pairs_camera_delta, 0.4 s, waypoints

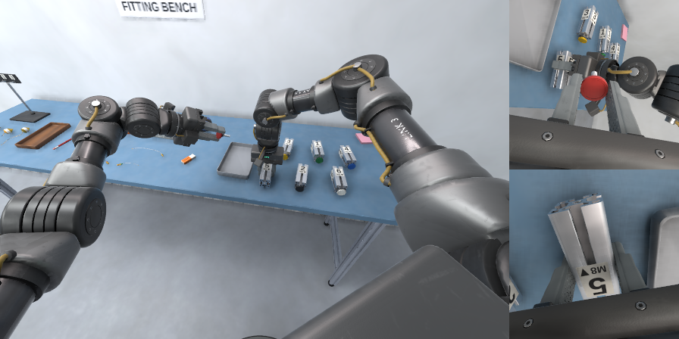R 46 12 790, 1 68 73, -99 -11 11, 40. L -113 -110 630, 75 7 66, 59 -51 -63, 29. Camera 1397, 0 -72 -69

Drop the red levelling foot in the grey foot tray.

R: position x=-1 y=+5 z=+4 rotation rx=+0.0 ry=+0.0 rz=-0.1 grip=-40 | L: position x=+0 y=+0 z=-1 grip=-6
